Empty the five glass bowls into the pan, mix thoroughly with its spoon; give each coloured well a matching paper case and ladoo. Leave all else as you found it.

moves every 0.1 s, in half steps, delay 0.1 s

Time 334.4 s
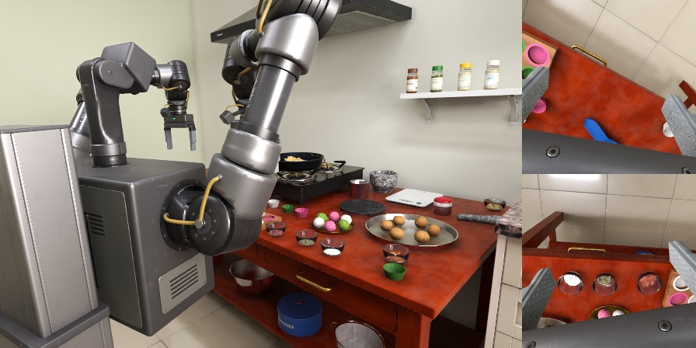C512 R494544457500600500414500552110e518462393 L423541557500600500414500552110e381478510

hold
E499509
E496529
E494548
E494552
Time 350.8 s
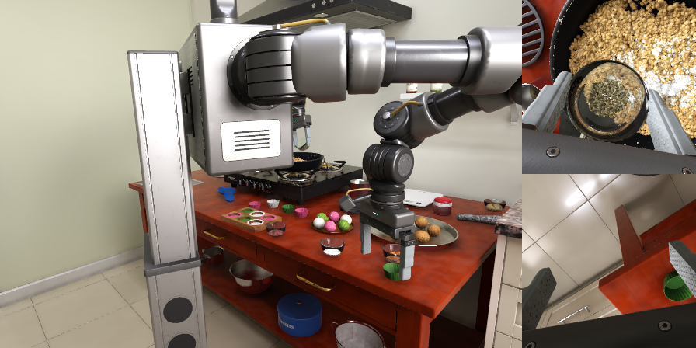C512 R561587407500600500467500595110e601490370 L545552627515597481436524573069e485471600

L495504513519496464500e375542524
L497500501519498464500e376546516
L497498497517500464500
L497498497517502464500
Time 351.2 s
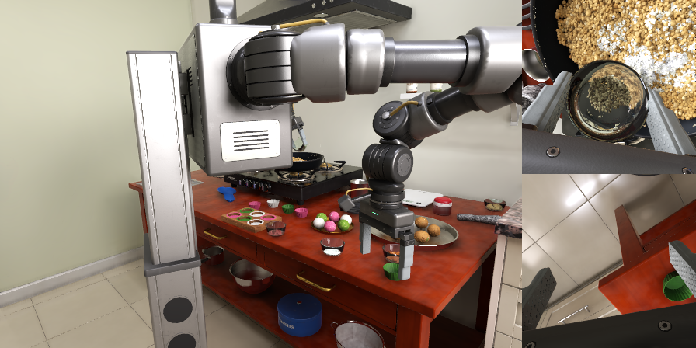C512 R561587407500600500467500595110e601490370 L544553630540592494441530575069e461480603

L496502494519500464500
L496500494518500466500
L494498494518500466500
L493496495517500464500
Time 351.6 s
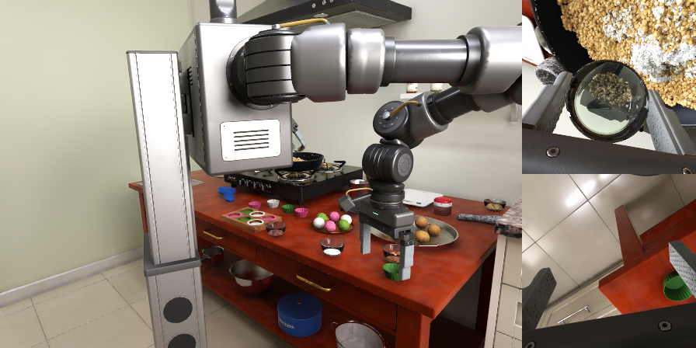C512 R561587407500600500467500595110e601490370 L543553629561579506449533580069e442488601

L493498495517502464500
L493498495519502464500
L493500495519500464500
L494498494518500466500
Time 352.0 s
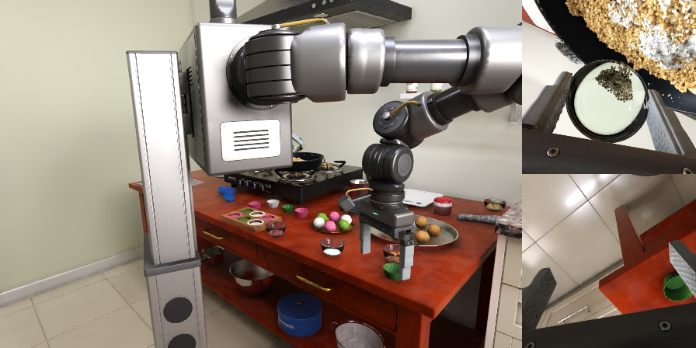C512 R561587407500600500467500595110e601490370 L541552629579559515458534584069e429492596

L492496493518500466500
L491496495519500464500e492500497
L491496497518500466500e513492507
L492496497516500467500
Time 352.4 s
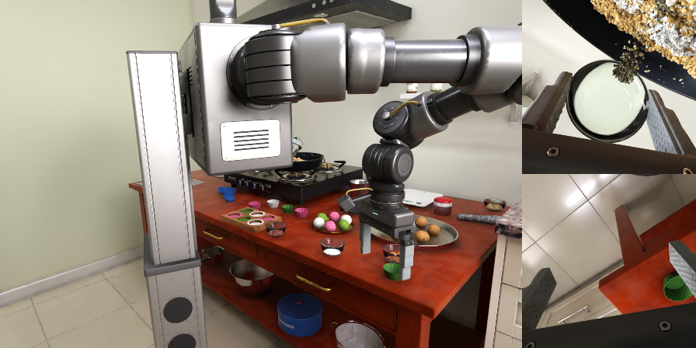C512 R561587407500600500467500595110e601490370 L540552628591536522466532589069e427492596

L495496496513500475500
L497496497508500484500
L499496497505500491500
L501498498501500496500
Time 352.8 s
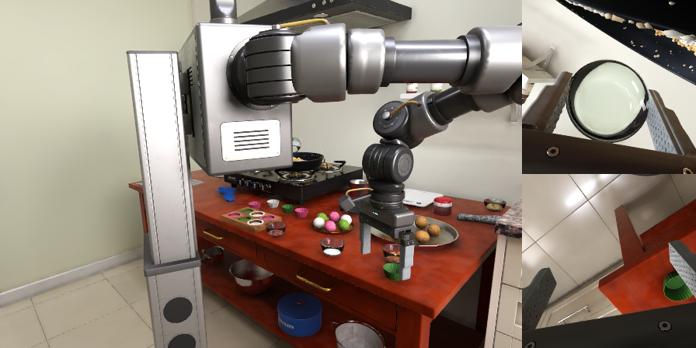C512 R561587407500600500467500595110e601490370 L538552627595520524471529591069e431493597

hold
L500500500
hold
L500498500499500502500
L502498501495500507500
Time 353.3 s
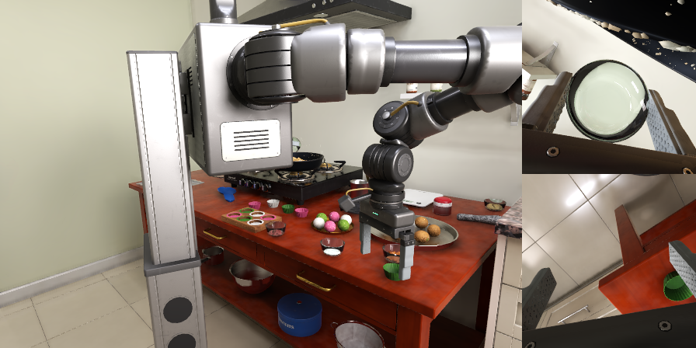C512 R561587407500600500467500595110e601490370 L538552627595519524471529591069e431493597

L506500502493500514500
L508500503488500523500e480488495
L509500503485500531500
L508500501484500535500
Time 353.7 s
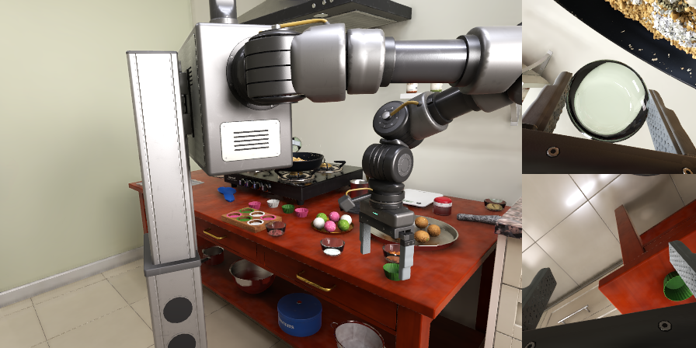C512 R561587407500600500467500595110e601490370 L540552628592532522467532589069e428491596

L512498496483502536500
L518496491483502536500
L528492476487504538500
L540486453493508538500
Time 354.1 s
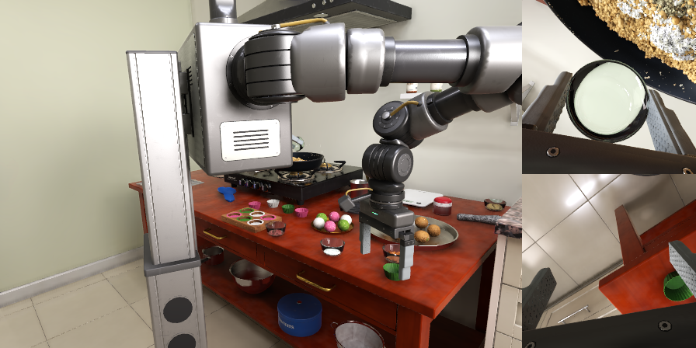C512 R561587407500600500467500595110e601490370 L543551626581556516460533586069e432489598

L543486426497512539500
L532490403499516538500
L516496389500516536500
L503502382500516536500
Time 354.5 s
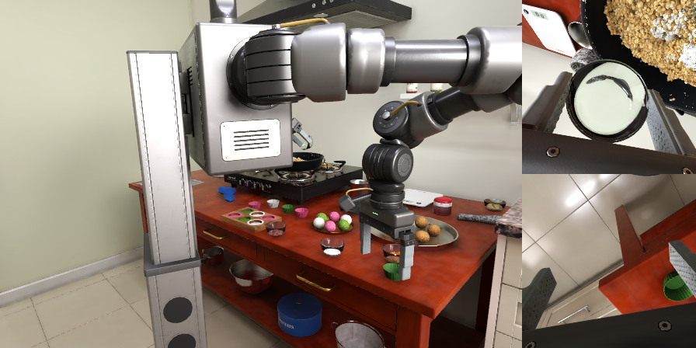C512 R561587407500600500467500595110e601490370 L550548610564576508460524589069e446487602

L495504382500516536500
L492506383500518536500e591472507
L491506380500518536500e603462502
L491506382501516534500e615454492
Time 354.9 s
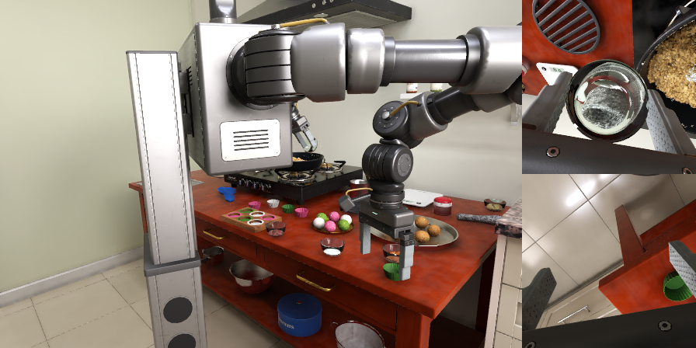C512 R561587407500600500467500595110e601490370 L550549586544590502466514593069e465482603

L489506380500516536500e624446484
L489504382502516537500e633430471
L489504382500516536500e635416454
L486504383500516536500e631420440
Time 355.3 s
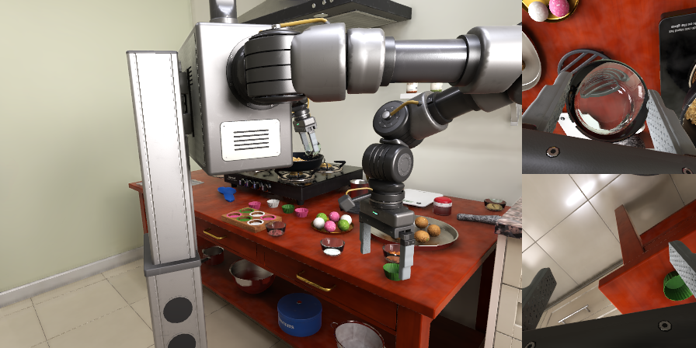C512 R561587407500600500467500595110e601490370 L548549562521598500474506596069e491468597

L486502383500516536500e633444428
L486506383500516536500e631454417
L484516388500516536500e623464410
L482526394499516538500e615486407
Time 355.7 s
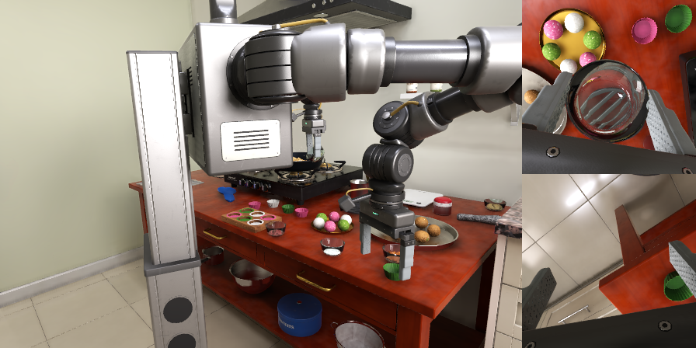C512 R561587407500600500467500595110e601490370 L546550538496600500484499599069e518457581

L480538402499516538500
L477552409500516536500
L474564419498516535500
L470576428498516535500
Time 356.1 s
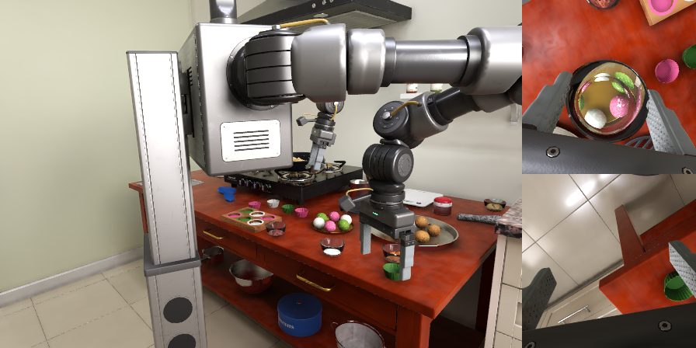C512 R561587407500600500467500595110e601490370 L541559518470595503497496600069e540465562

L469582436501516534500
L471588439501516532500e562590403
L472588441499516532500e551588403
L472586441499516532500
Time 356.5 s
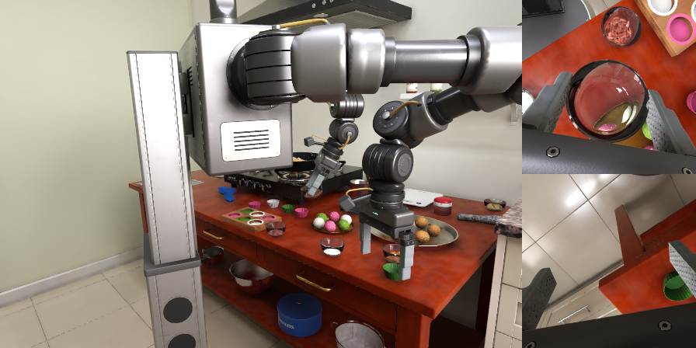C512 R561587407500600500467500595110e601490370 L535577504447584508509497600069e553484542

L472586446500514530500
L477586456502512524500
L485582471501508515500
L494574487500504506500
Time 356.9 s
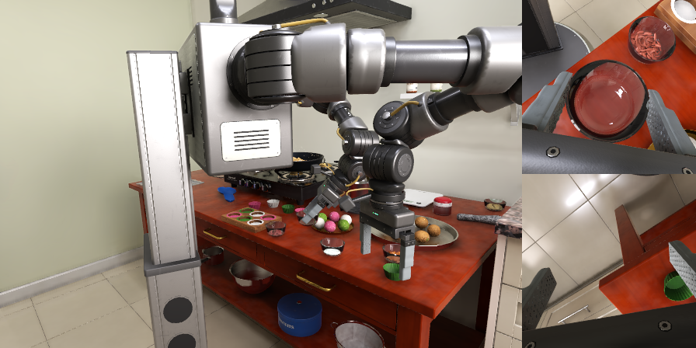C512 R561587407500600500467500595110e601490370 L530596494432572514519499598069e557503522

L499558497
L499540502
L500520500501500498523
L500508500
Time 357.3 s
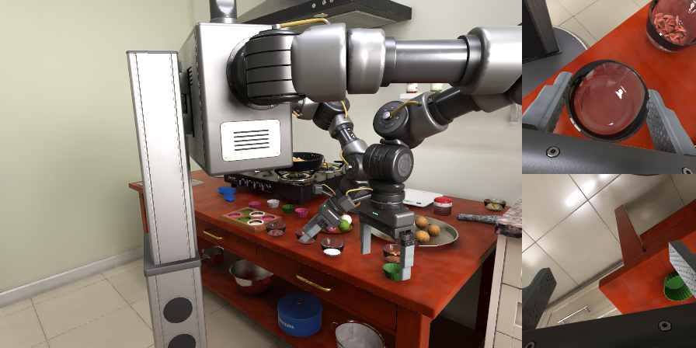C512 R561587407500600500467500595110e601490370 L529606493431571514520500598069e556510518

L500500500500500500500
hold
hold
hold
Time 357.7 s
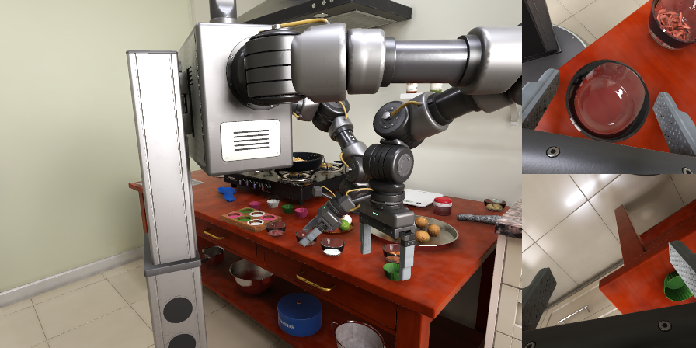C512 R561587407500600500467500595110e601490370 L529607493431571514520500598092e556511518

hold
hold
L509490499
L518478498
L532456492
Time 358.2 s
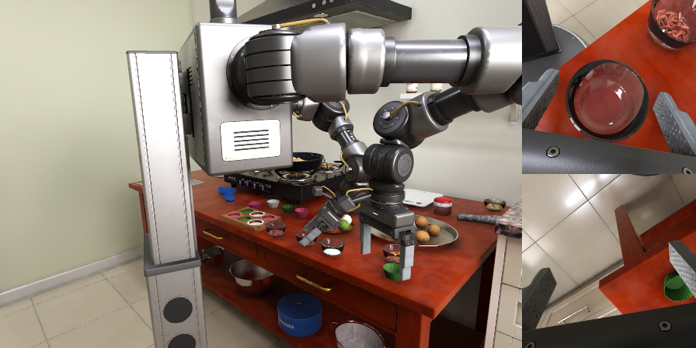C512 R561587407500600500467500595110e601490370 L531605493431571514520500598092e556509518

L539442492500498500500
L521444514501494504500
L488462540500490511500
L457482561501486515500
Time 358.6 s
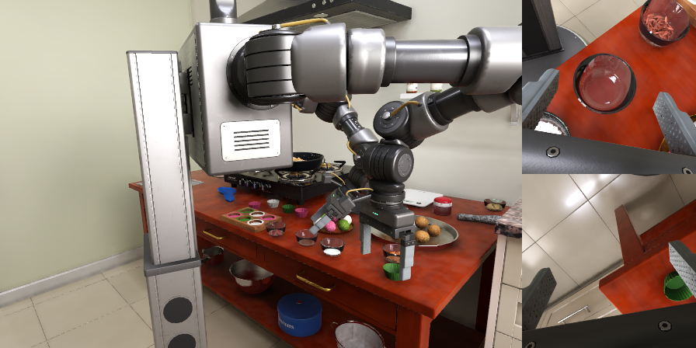C512 R561587407500600501467500595110e601490370 L536595494429569513517500598092e557502521

L439496572502484518500
L432504572502484518500
L439506563501486515500e478514569
L454504545502490513500e481510546
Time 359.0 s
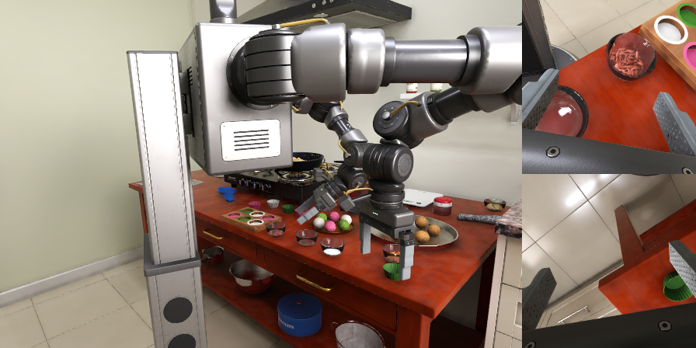C512 R561587407500600500467500595110e601490370 L523594508420560505506500600092e552505539

L473502529501494509500
L487500512
hold
hold
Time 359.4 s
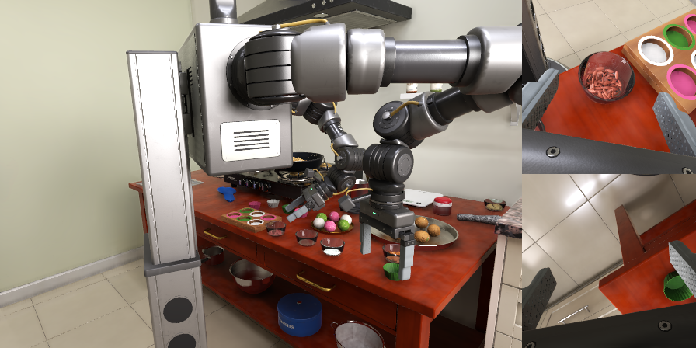C512 R561587407500600500467500595110e601490370 L518595514417556502502500600092e551506542

L500500500
hold
L496504501
L487512502
L472524501
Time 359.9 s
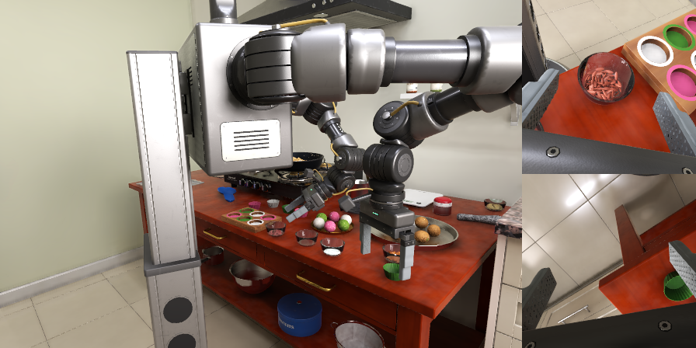C512 R561587407500600500467500595110e601490370 L517596514417556502503500600092e551507543

L460536501
L458540500
L461536501
L468528501
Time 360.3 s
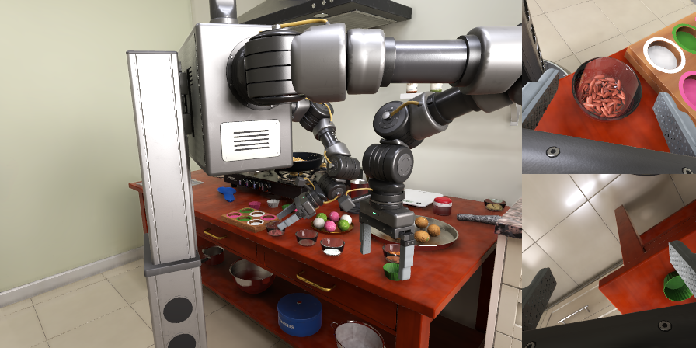C512 R561587407500600500467500595110e601490370 L509603514417556502503500600092e548514545

L474522501
L483516500
L494508500
hold
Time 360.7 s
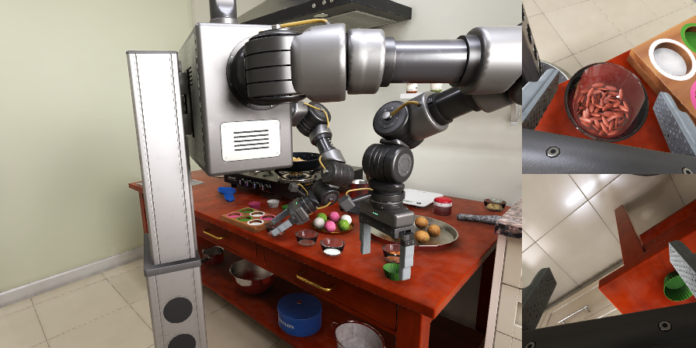C512 R561587407500600500467500595110e601490370 L505607514417556502503500600092e546518546

hold
L500500500500500500496
hold
hold
L500498500500500500496
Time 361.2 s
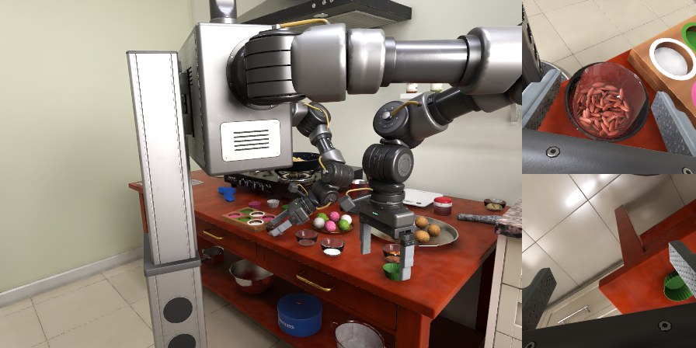C512 R561587407500600500467500595110e601490370 L505607514417556502503500600088e546518546

hold
L500500500500500500496
hold
L498500499500500500496
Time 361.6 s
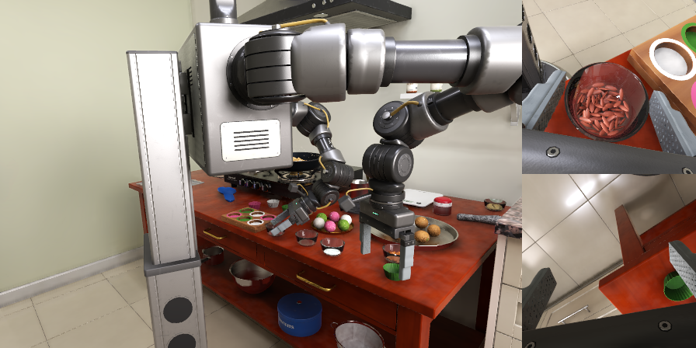C512 R561587407500600500467500595110e601490370 L505607514417556502503500600080e546518546

hold
L500500500500500500496
hold
L500500500500500500496
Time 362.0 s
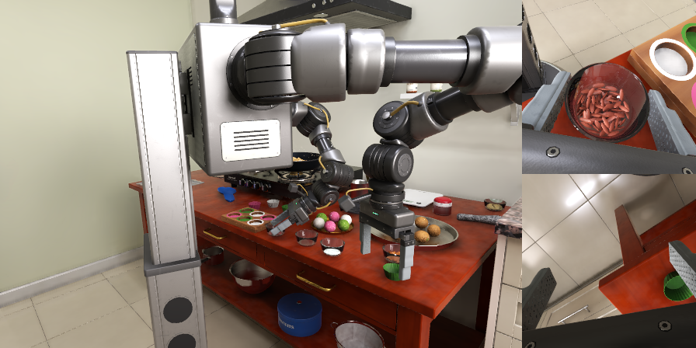C512 R561587407500600500467500595110e601490370 L505607514417556502503500600072e546518546

hold
L500500500500500500496
hold
hold
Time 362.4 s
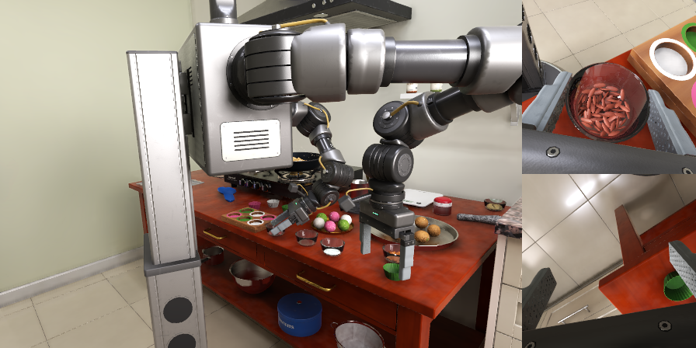C512 R561587407500600500467500595110e601490370 L505607514417556502503500600070e546518546

L500494500
L500484500
L500466500
L498448499e504458518
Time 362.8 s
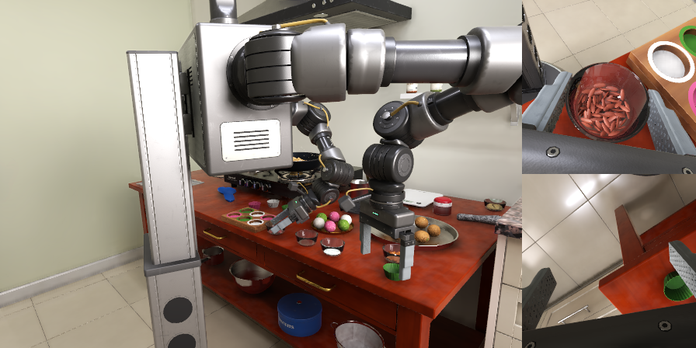C512 R561587407500600500467500595110e601490370 L505603514417556502503500600069e546515548

L500446500
L500458500
L500474500
hold
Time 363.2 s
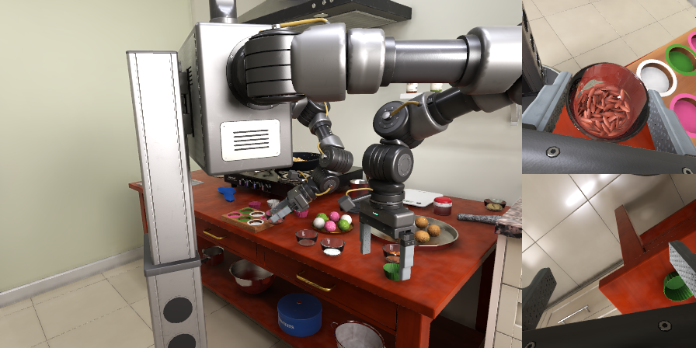C512 R561587407500600500467500595110e601490370 L505594514417556502503500600069e547508551

hold
hold
L505490510499504496500
L515478524501508492500
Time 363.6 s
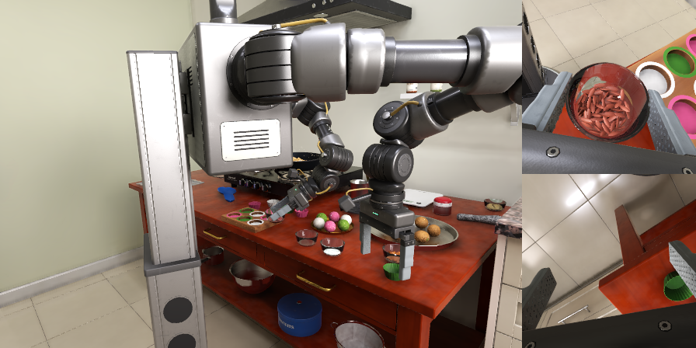C512 R561587407500600500467500595110e601490370 L505594514418557503504500600069e547507551

L528460546499514485500
L537444564499520478500
L546434575500522475500
L549430579500524475500
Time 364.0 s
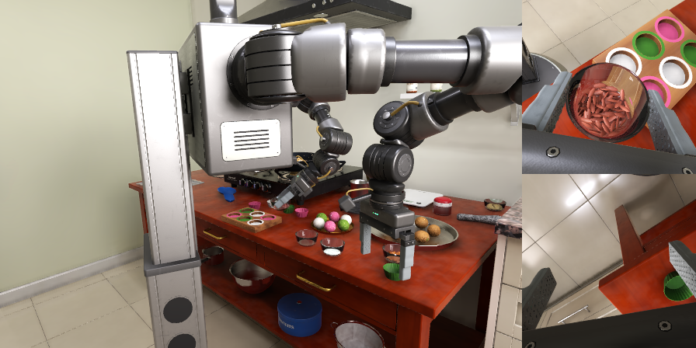C512 R561587407500600500467500595110e601490370 L513583527428568513516499599070e545491558

L549430579499524474500e475390534
L551428579499526472500e471376522
L551428579501526473500e466380518
L549428577501524473500e452398528
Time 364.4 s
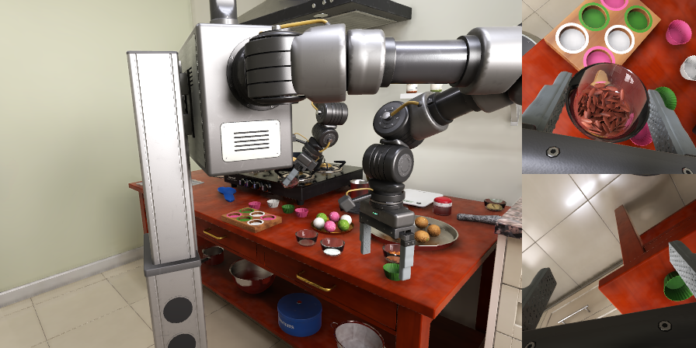C512 R561587407500600500467500595110e601490370 L524568543446581524533495594070e539468563

L551428579499524472500e441414536
L545434582499524474500e434428538
L543438589500522475500e425436544
L538446596500520477500e419452548
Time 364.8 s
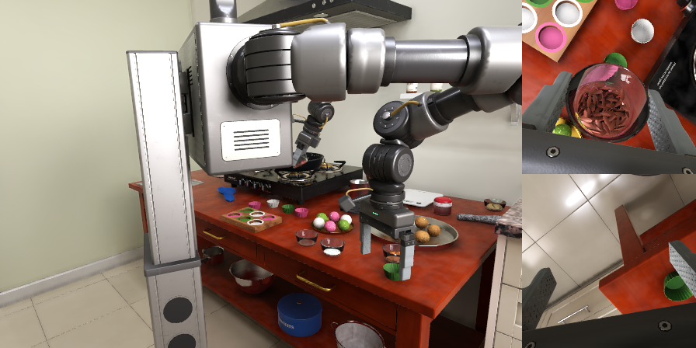C512 R561587407500600500467500595110e601490370 L534554561467590530547488587070e525451572

L530458602501518479500e416470551
L523468608502516484500e419484550
L515480613501512485500
L508490615500508489500
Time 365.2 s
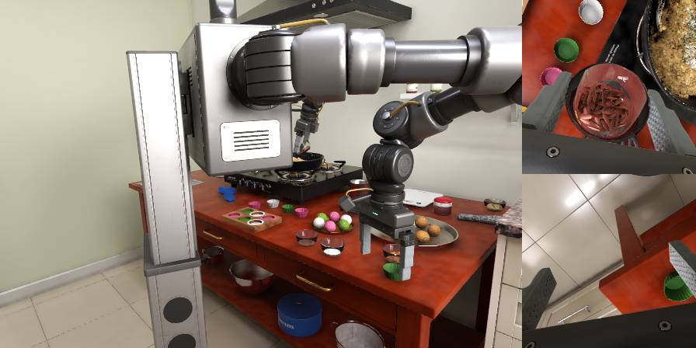C512 R561587407500600500467500595110e601490370 L539547583483593533555481582070e507447583

L504498614501506492500
L502502615503506492500
L506506615502506494500
L511512614500504494500e466540530
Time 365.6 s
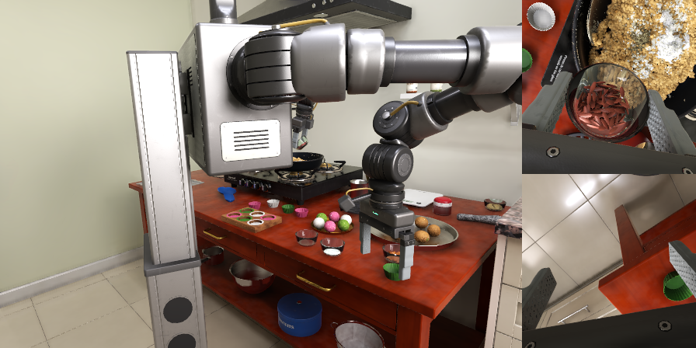C512 R561587407500600500467500595110e601490370 L540547607489594534558479579070e495452591

L517520608500502489500e467556533
L520526598497502484500e460568535
L515524567492502476500e441570536
L506516536489500466500e416556534
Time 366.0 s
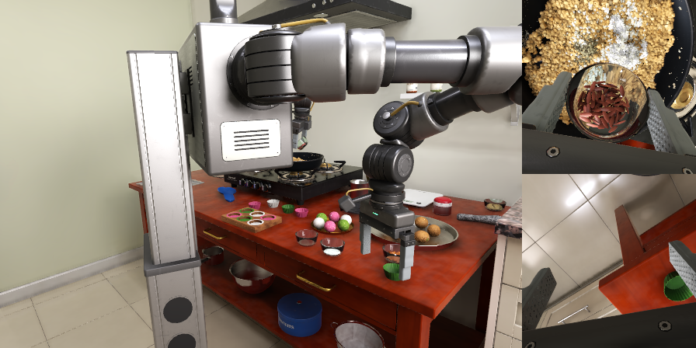C512 R561587407500600500467500595110e601490370 L543551627499595530557475579070e487464598

L502508513486500461500e403552529
L497504501486500461500e399552522
L496502499485500463500
L497502501484500462500e410554509
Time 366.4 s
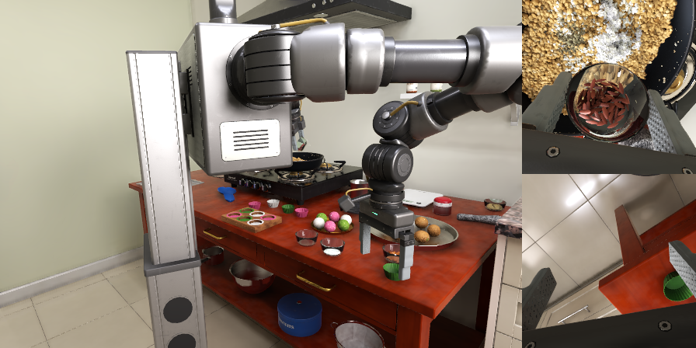C512 R561587407500600500467500595110e601490370 L542553629525594521549469582070e467475602

L497502501484500462500
L493500502485500463500
L494498500485500463500
L493498502485500463500
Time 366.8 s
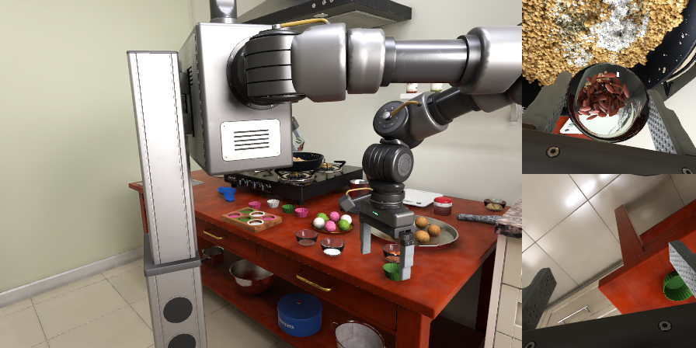C512 R561587407500600500467500595110e601490370 L542553629550586511540466585070e450484602

L493498502484500461500
L495498502484500461500
L493498502485500463500
L493498502485500463500
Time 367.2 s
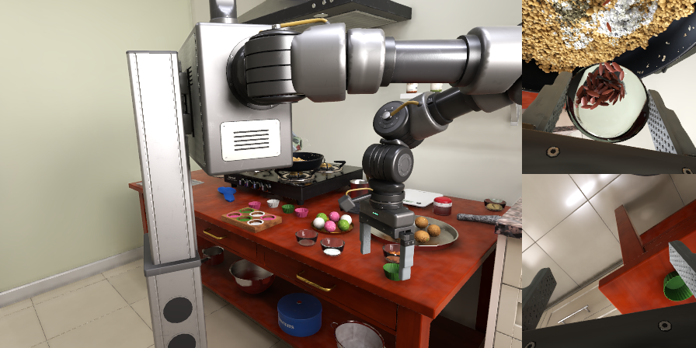C512 R561587407500600500467500595110e601490370 L541553630571570503531466589070e437490599

L493498502485500463500
L491498501485500463500
L490498503485500463500
L490498503487500466500
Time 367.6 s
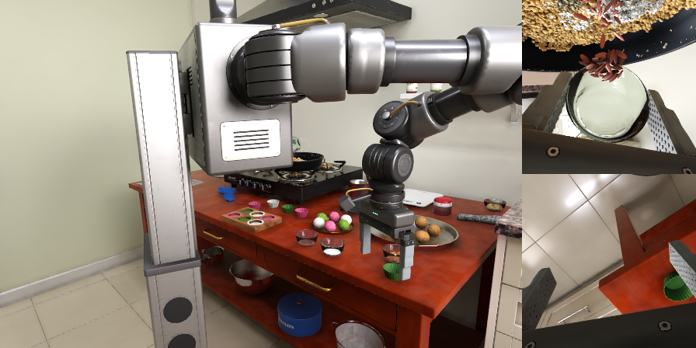C512 R561587407500600500467500595110e601490370 L539552630587549496522469592069e430492597

L495496502490500475500e503498503
L496496501493500483500
hold
hold
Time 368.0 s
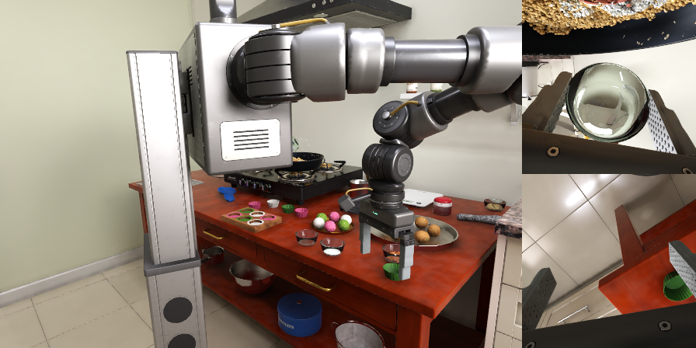C512 R561587407500600500467500595110e601490370 L538552631593537494518471594069e431492597

hold
hold
L502500501502500505500
L504500499505500510500
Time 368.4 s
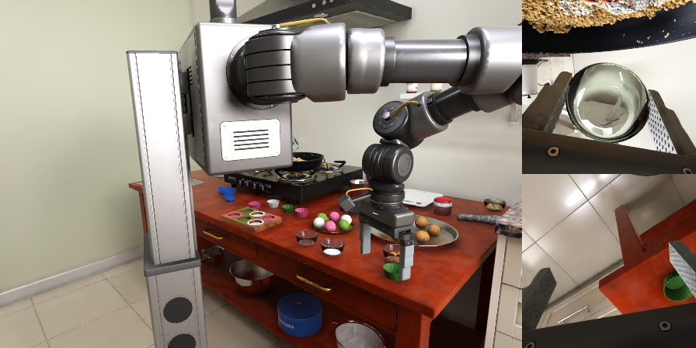C512 R561587407500600500467500595110e601490370 L538552631592538494518471594069e431492597

L507500498508500520500
L508502494512500527500
L508502494514500532500
L507500492513500536500
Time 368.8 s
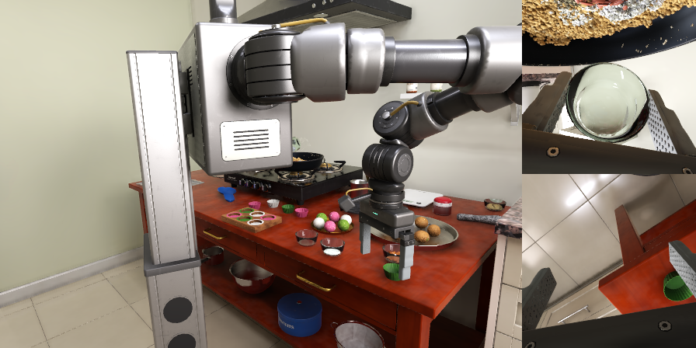C512 R561587407500600500467500595110e601490370 L539552630584554498523467592069e431491597

L505498487513498536500
L500496475510498537500
L494492458508496537500
L487488440506494538500
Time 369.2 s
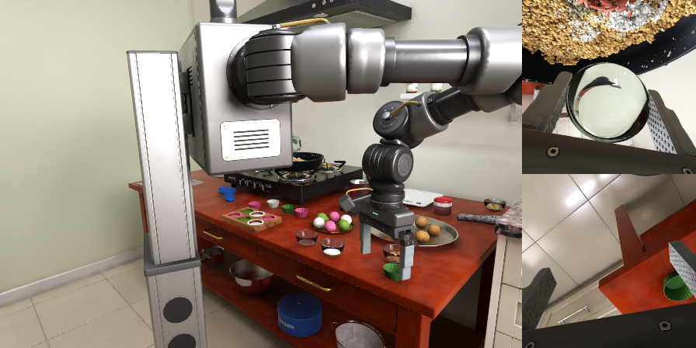C512 R561587407500600500467500595110e601490370 L540552625567574504531468590069e436489599

L486488421503492539500
L487490404501490539500
L494494398501488539500
L499498396499488538500
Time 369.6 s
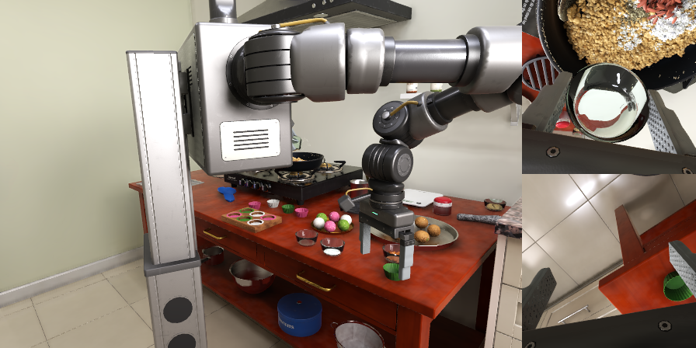C512 R561587407500600500467500595110e601490370 L537549607544589510532474591069e446485601

L501500394499488538500e614460513
L502504392499488538500e630444503
L499506396499488538500e639430490
L496510397499488538500e645418473
